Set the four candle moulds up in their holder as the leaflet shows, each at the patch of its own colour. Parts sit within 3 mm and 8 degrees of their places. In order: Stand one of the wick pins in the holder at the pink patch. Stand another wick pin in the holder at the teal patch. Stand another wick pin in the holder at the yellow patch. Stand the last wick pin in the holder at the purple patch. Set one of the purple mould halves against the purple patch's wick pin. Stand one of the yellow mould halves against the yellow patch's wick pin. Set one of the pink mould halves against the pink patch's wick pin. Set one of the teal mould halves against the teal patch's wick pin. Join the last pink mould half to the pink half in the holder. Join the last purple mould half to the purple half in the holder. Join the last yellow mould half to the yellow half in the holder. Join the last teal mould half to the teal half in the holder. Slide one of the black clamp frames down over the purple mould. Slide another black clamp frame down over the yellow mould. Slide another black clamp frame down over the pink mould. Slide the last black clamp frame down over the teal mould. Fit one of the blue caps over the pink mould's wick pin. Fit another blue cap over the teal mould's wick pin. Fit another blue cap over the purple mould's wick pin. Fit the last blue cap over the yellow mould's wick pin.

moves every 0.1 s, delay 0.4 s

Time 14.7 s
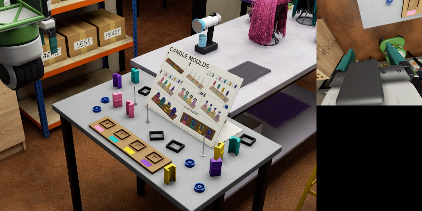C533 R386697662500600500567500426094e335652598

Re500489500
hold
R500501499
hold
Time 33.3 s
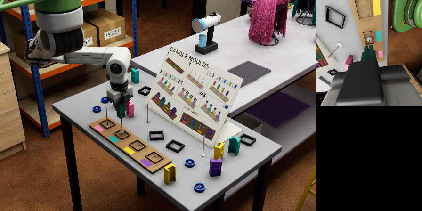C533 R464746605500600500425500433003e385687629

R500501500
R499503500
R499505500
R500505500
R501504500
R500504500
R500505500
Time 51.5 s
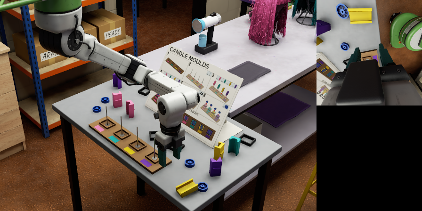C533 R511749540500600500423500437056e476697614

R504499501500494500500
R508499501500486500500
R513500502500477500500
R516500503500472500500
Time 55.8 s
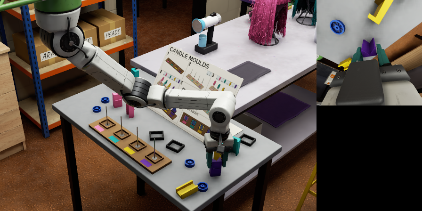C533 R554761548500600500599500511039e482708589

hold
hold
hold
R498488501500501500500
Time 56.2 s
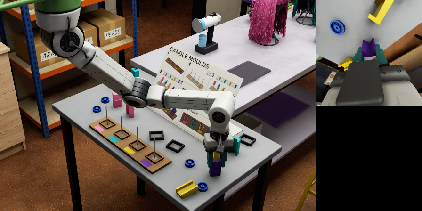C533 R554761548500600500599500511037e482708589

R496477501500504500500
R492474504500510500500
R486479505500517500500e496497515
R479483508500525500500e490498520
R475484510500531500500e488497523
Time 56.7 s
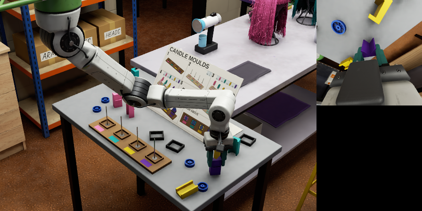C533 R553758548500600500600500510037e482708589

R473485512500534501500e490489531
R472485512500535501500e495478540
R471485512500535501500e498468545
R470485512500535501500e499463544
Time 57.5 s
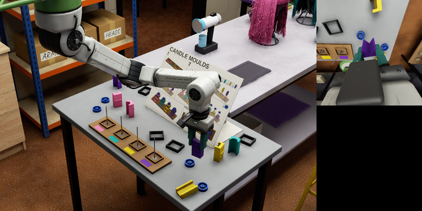C533 R535743555501600500577499436037e476699611

R471485512500536501500e487481522
R472485512500536501500e486480522
R472484512500535500500e485479521
R472484512500535500500e484479521
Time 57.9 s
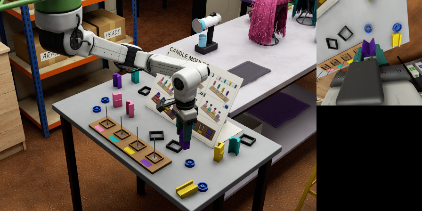C533 R523737561501600500536500407037e472689624

R471486512500535500500e484478519
R471488511500534501500
R473493511500532501500
R476499510500529501500
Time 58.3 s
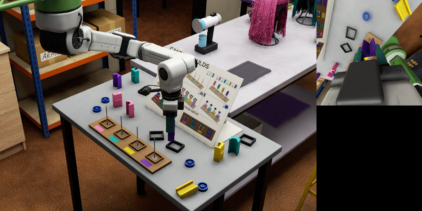C533 R511730566501600500485500401037e466681633

R482507507500523500500
R487516505500516500500
R494531503500508500500
R498544501500503500500
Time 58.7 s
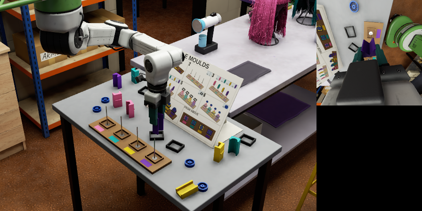C533 R499727570500600500441500419037e459672641

R499548500e488527492
R499543500e489525491
R500531500
R500518500
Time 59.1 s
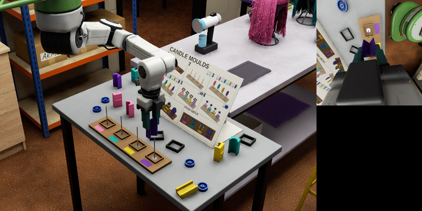C533 R495736572500600500426500433037e452672643

R500508500
R500503500
hold
R500500499
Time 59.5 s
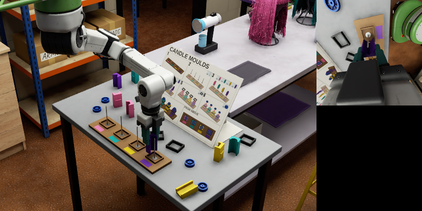C533 R495752572500600500426500433037e448682640

hold
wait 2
R500500499
R502501497
R502502497
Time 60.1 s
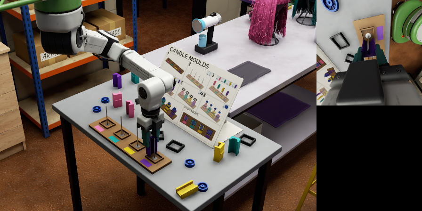C533 R494754572500600500426500433037e448683640

R501504498
R500505500
R500505500
R500505500
R499505500
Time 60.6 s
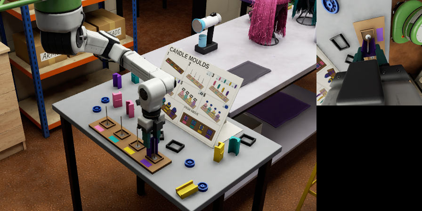C533 R495755571500600500426500433037e449684639

R499504500
hold
hold
R500501499500500500515
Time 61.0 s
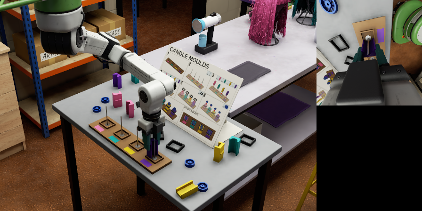C533 R495757571500600500426500433037e449684639

hold
hold
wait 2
R500500500
R500497500
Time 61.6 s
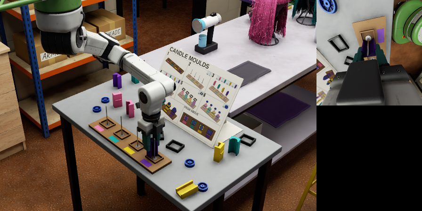C533 R495758571500600500426501433037e449685638

R500487500
R501477500500501500500
R504475497499505499500
R507478492498510498508
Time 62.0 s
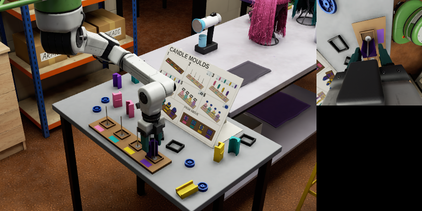C533 R495758571500600500426500433052e449685638

R513486485496516497500
R517494480494522497500
R521501477492526497500
R522505474491529497500
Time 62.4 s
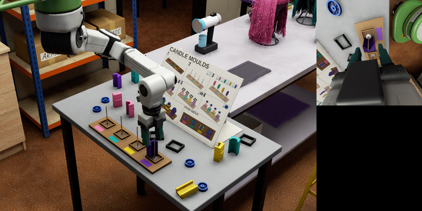C533 R496750570501600499423500436052e450682640

R522507472490530497500
R522508472490531498500
R521508473490531499500
R521508473490531500500
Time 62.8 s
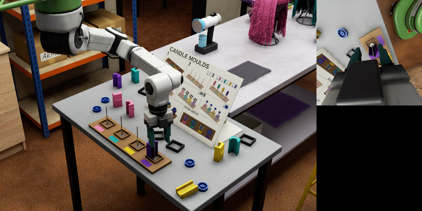C533 R504748562504599489406499465053e457679638

R521507474490530501500
R520507474490530502500
R519508474490531504500e532505471
R519508475491531504500
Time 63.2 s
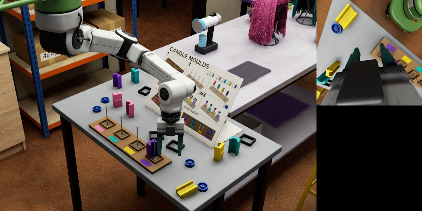C533 R513751550497597475400499509060e467680633

R519507476492530505500
R518507476492530506500
R516506479494527506500
R513505483495522505500
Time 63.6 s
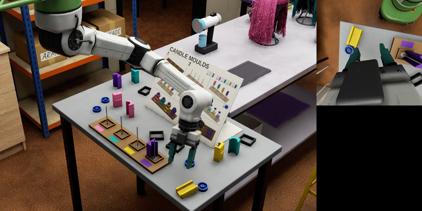C533 R521754540479592467414499552060e479683623

R509503489497515503500
R505502494499509502500
R503501498500504501500
R501501499500502500500
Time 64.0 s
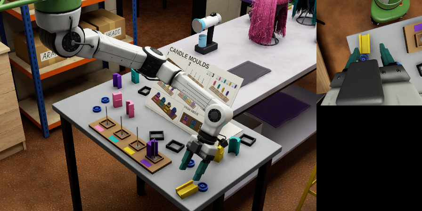C533 R529757530458586470442500581060e494685605

R500500499
hold
hold
hold
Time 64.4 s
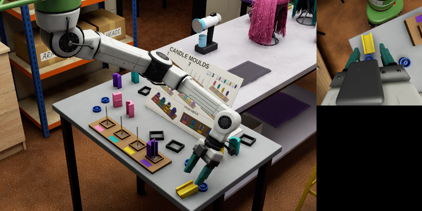C533 R531758528452584474452500588060e499685595

hold
R500508499500498500500e499502499
R499517497500496500500e497506497
R499523497500496500500e496510494
R499522498e497510492
R500517500
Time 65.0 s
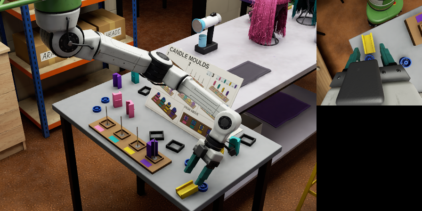C533 R531758528452584474453500588060e500685595

R500511500
R500505500
hold
hold
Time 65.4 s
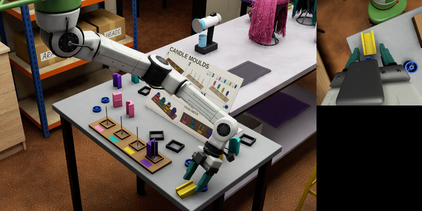C533 R530766527453584472449500586060e498688592

R500500500500500500460
R500500500500500500460
R500500500500500500460
R500499500500500500460
R500499500500500500460
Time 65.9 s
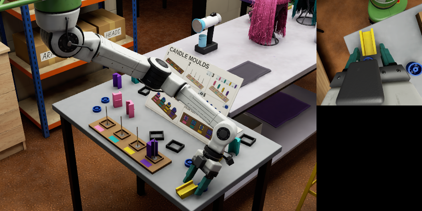C533 R530769527453584472449500586060e498689591

R500499500500500500460
hold
hold
hold
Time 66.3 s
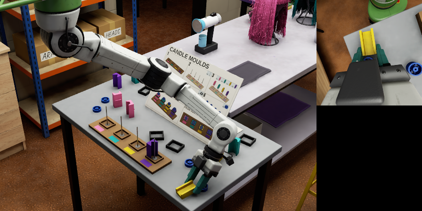C533 R530769527453584472449500586038e498689591

hold
R500489500500500499500
R499478500501499497500
R499478500503498494500
R498485500506497491500
R498490500509496487500e502483517
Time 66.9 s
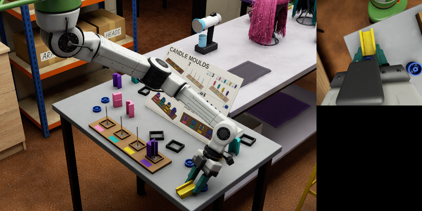C533 R530769527453584472449500586037e498689591

R497492501511496484500e504479516
R497493501512495482500
R497493501513495482500
R497492502514494482500
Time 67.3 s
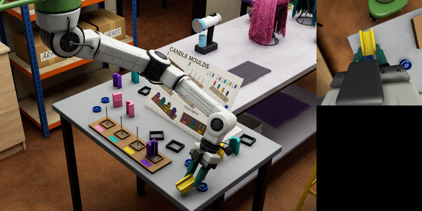C533 R530761527464590476446500584037e498685598

R497492502515494482500
R496492502515495482500
R496493502515495482500
R496494502516494483500
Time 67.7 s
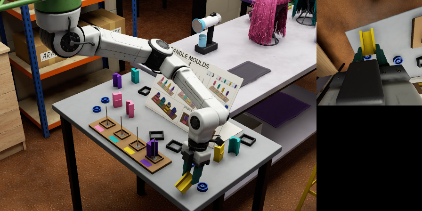C533 R529758527489599492440500580037e500676603

R496494502516494483500e517490467
R496495503516494483500
R496495503517494483500
R495497502517494484500
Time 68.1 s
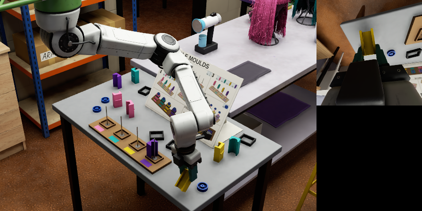C533 R527756528515598513434500575037e505669598

R494498502518495484500
R494500502516495486500
R494502502514496489500e502506460
R496505502510497492500e502501467
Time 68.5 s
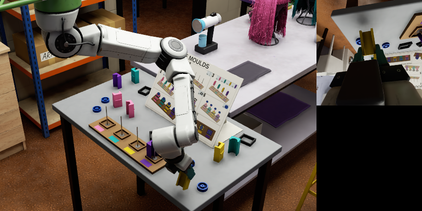C533 R526754530536586537428500569037e512667584

R498505501506498495500e501500477
R499505500
R499503500501499500500
hold
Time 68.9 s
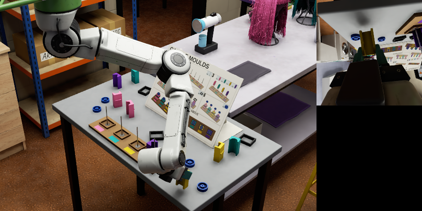C533 R524754530548567556424500565037e513670567

hold
hold
hold
hold
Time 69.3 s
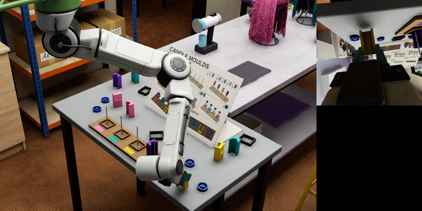C533 R523756531548564560422500563037e513671561

R500500500
R500502500
R500504500
R500504500
R500504500
R500504500
R499504500
R499504499
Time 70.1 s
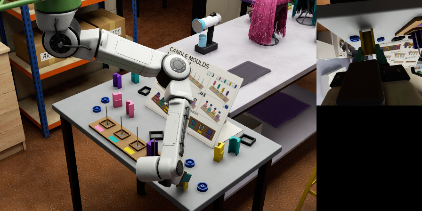C533 R523757531548564560422500563037e513672561

R499504499
R500500500
hold
hold
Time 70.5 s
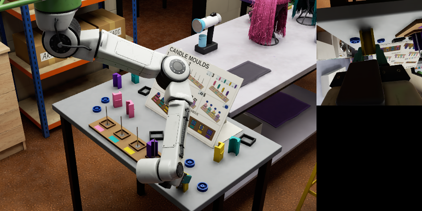C533 R523759531548564560422500563037e513673561

hold
hold
hold
R500500500500500500521
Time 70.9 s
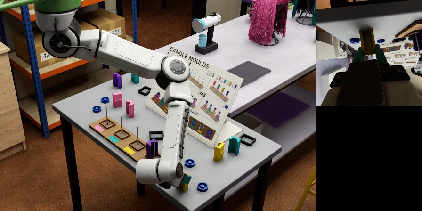C533 R523759531548564560422500563037e513673561

hold
hold
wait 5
R500496500
R500485500
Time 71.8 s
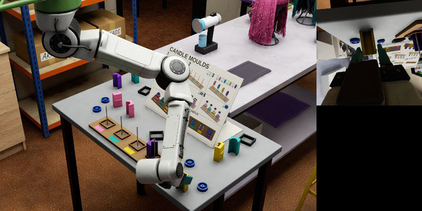C533 R523759531548564560422500563052e513673561

R501476500499500501500e508477502
R501476501496500503500e509471505
R501483501493500505500e507475514
R500492501490500508500
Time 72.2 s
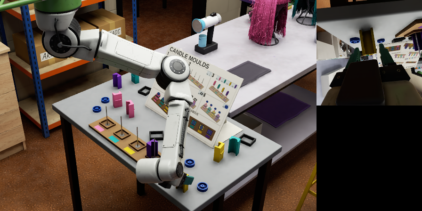C533 R523758531548564560422500563058e513673561

R500498500487500512500
R500500500484500514500
R500501500482500514500e491499550
R500501500481500514500
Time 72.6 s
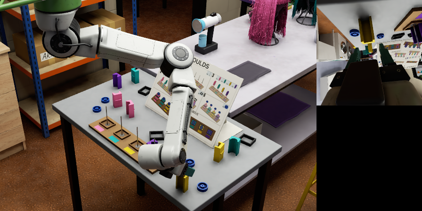C533 R524749531545571555422500563058e516663564

R500501500482500515500
R499500499482500515500
R499500499482500515500
R499499499484500513500
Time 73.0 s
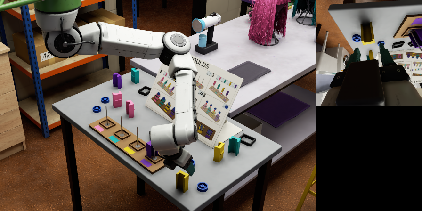C533 R524750531529589536422500563058e514660581

R500499500487500510500
R500499499491500506500
R500499500495500504500
hold
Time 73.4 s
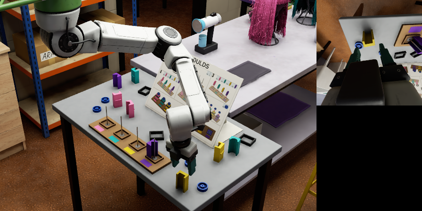C533 R523750531509599512422500563058e507662599

R500500500499500501497
hold
hold
hold
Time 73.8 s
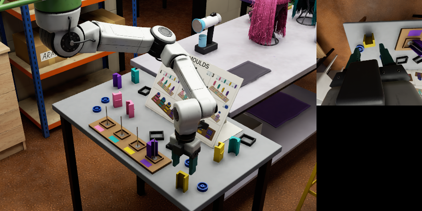C533 R523749530500600500423500563058e503665606

hold
hold
hold
hold
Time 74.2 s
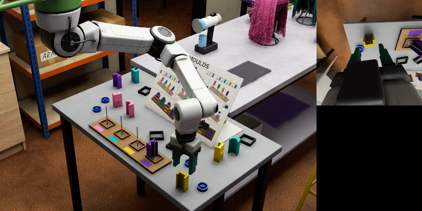C533 R523749530500600500423500563055e502666606

R499500500
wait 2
R499508499
R498517499
R498523500
R499523501500500500460
R499518500500500500460
R500511500500500500460
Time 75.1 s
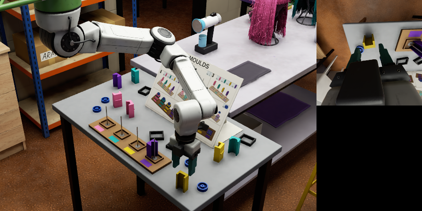C533 R523752530500600500423500563055e502666606

R500505500
hold
R500500500500500500460
R500499500500500500461
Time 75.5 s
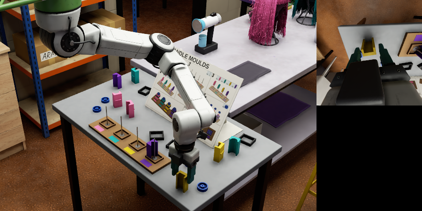C533 R523760530500600500423500563055e501672605

hold
hold
R500500500
hold
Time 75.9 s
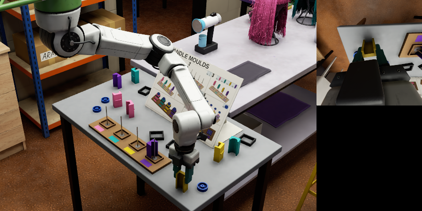C533 R523761530500600500423500563038e501673604

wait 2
R499487500e503490502
R498475502500499500500e503483507
R494467508500495500500e499481514
R488465516500489500500e493481522
R480465527500482500500
R473467536500476500500
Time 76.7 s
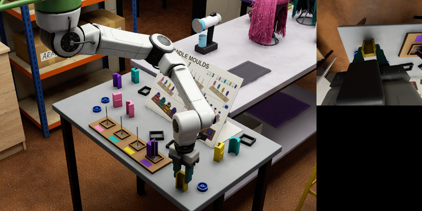C533 R522759530500600500423500563037e501671605

R470468541500473500500
R469467542500472501500
R468467542501471501500e460482541
R468469542501471501500e455482540
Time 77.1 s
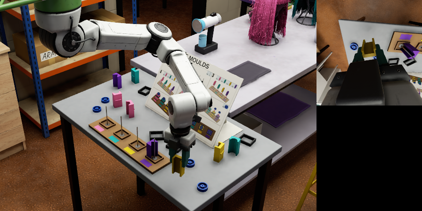C533 R518745537500600500414500551037e498663614

R467475544500470501500e446485538
R465482547500469501500e437488536
R464490549500468500500e427490533
R464497548500468500500
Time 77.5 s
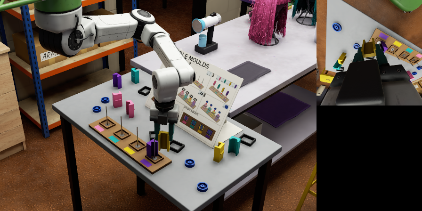C533 R505731554501600500401501513037e482657632

R467501544500471500500
R472504537501475501500
R481513525501483501500
R489525515500490501500
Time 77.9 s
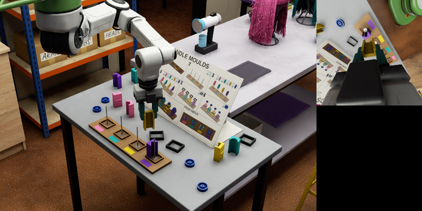C533 R490723573501600500405500469037e456652648

R495539507500495500500
R498549502
R500550500
R500543500
